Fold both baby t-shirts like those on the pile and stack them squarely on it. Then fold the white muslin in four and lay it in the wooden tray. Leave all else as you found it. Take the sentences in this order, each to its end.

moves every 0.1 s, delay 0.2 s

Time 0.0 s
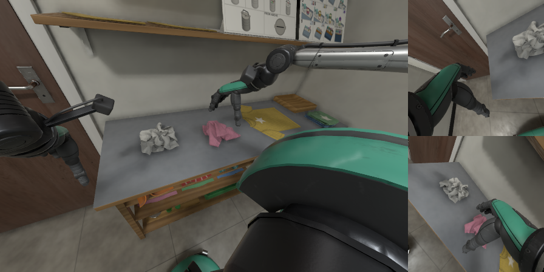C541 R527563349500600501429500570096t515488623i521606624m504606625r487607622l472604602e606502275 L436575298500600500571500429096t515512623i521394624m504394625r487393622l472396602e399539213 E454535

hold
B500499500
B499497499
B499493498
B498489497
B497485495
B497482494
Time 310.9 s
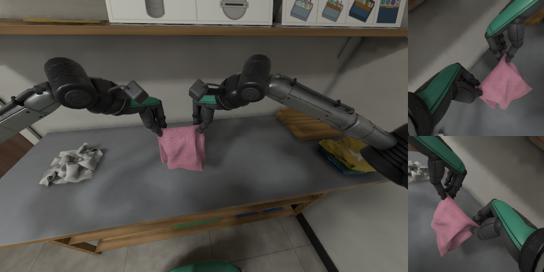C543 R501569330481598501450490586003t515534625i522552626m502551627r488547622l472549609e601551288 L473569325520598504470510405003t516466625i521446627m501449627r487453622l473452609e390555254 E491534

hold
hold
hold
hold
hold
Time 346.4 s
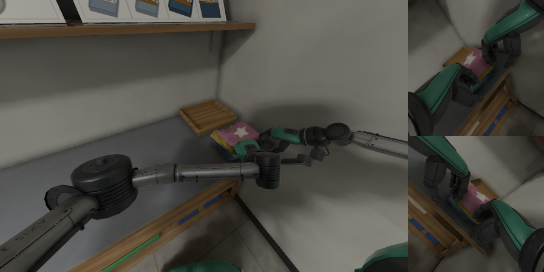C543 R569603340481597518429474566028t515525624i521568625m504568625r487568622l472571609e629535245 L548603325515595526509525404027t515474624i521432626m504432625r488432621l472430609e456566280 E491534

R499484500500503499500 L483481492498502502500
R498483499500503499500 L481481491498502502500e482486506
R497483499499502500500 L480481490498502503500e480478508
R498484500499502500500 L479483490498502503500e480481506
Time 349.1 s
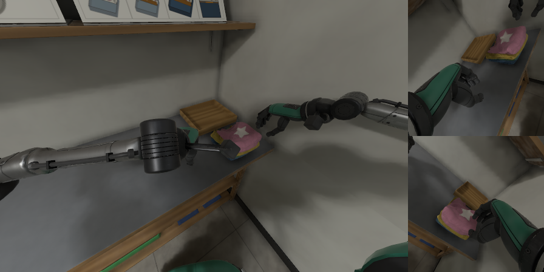C543 R561581343485597520441475577028t518527624i521571626m504569625r487568622l472571609e629533246 L497582311504599514492514401027t515474624i521432626m504432625r488432621l472430609e408553272 E491534

Rt520560456i504547476m500568476r496561482l490540486
Rt494549462i502525482m501537480r496553474l491540478
Rt487528478l496523484
Rt489510493i501507493m500507493r499512489l498510491
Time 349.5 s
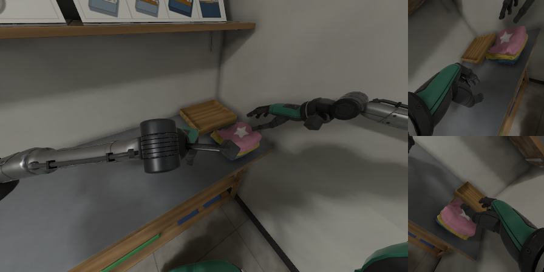C543 R561581343485597520441475577039t571585588i526634606m504643612r484626614l464604602e629533246 L497582311504599514492514401027t515474624i521432626m504432625r488432621l472430609e408553272 E491534

Rt494503499l499505494
R499502501501500500500
R497506504502500501500
R495510507503500502500
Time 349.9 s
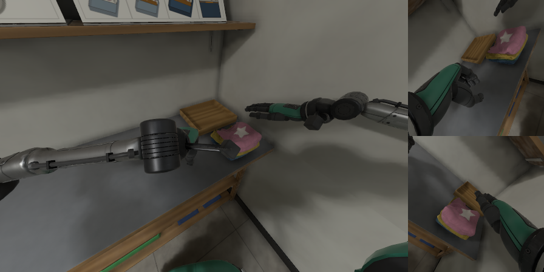C543 R561581343485597520441475577030t556603575i527643597m504653603r482645598l461621587e629533246 L497582311504599514492514401027t515474624i521432626m504432625r488432621l472430609e408553272 E491534

R494513510504500503500
R493517512505501504500
R492521514506501504500
R491522515506501504500
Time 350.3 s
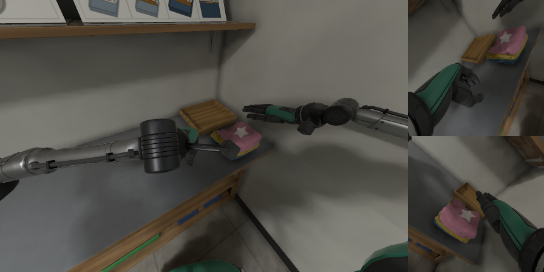C543 R559586347482595524442470576030t555603575i527643597m504653602r482645598l460623585e629539248 L497582311504599514492514401027t515474624i521432626m504432625r488432621l472430609e408553272 E491534

R492521514505501504500
R493520512505501504500
R493520510505501504500
R494519509504501503500
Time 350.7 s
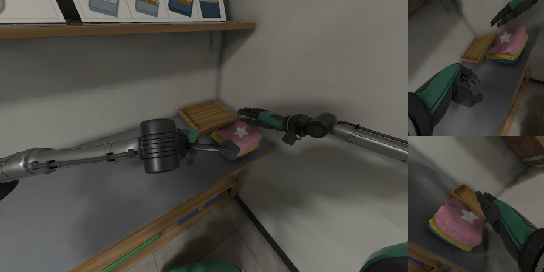C543 R555595353476592532446460574030t555603575i527643597m504653602r482645598l460623585e627550252 L497582311504599514492514401027t515474624i521432626m504432625r488432621l472430609e408553272 E491534

R495518509504501502500
R496518508504501502500
R496518507503501502500
R496515506503500502500
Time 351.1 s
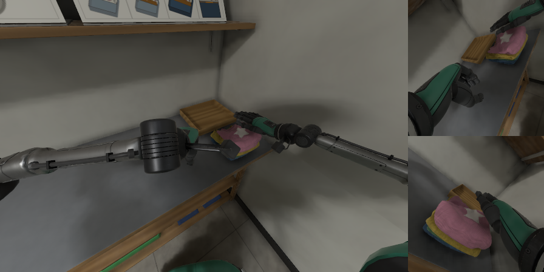C543 R552603357473589538448454572030t555603575i527643597m504653602r482645598l460623585e624558253 L497582311504599514492514401027t515474624i521432626m504432625r488432621l472430609e408553272 E491534

R497513506502500501500
R497512505
R497511504
R497509505
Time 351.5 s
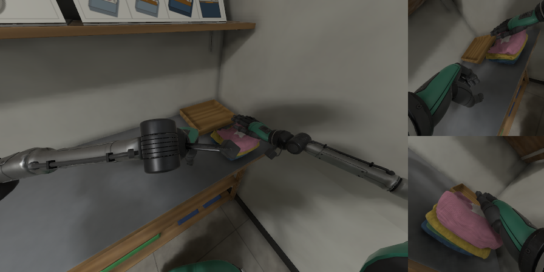C543 R551610360471587541450450571030t555603575i527643597m504653602r482645598l460623585e621564255 L497582311504599514492514401027t515474624i521432626m504432625r488432621l472430609e408553272 E491534

R497509505
R498508504
R498507503
R498506503
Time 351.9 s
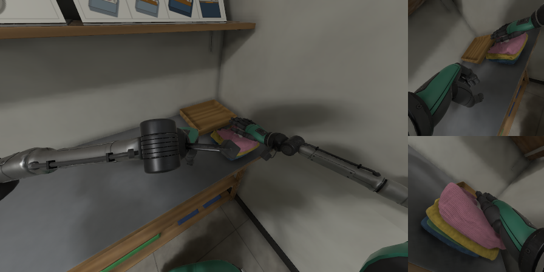C543 R549615362471587541450450571030t555603575i527643597m504653602r482645598l460623585e619567257 L497582311504599514492514401027t515474624i521432626m504432625r488432621l472430609e408553272 E491534

R499505502
R500503501
R500501501
Rt500501499
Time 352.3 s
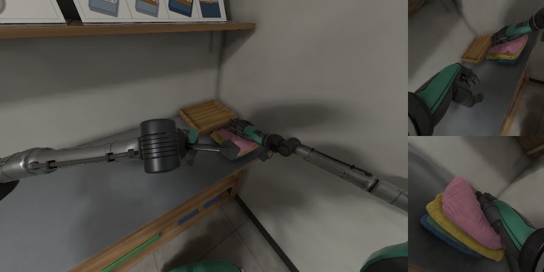C543 R549617363471587541450450571030t555603575i527643597m504653602r482645598l460623585e618568257 L497582311504599514492514401027t515474624i521432626m504432625r488432621l472430609e408553272 E491534

R499500500
hold
R500500500
Rt501499500
